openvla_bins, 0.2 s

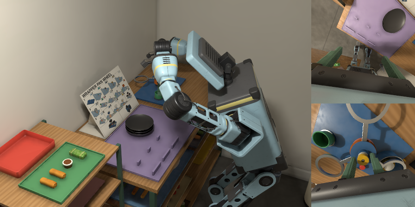R 33 -219 2645, -1 85 53, -39 -49 78, 38. L 27 -80 1850, -1 84 54, 10 -54 84, 110. Base. Camera 2193, 0 -84 -54

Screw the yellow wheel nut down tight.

128 128 128 128 61 85 89 128 128 128 128 128 128 255 128 128 128
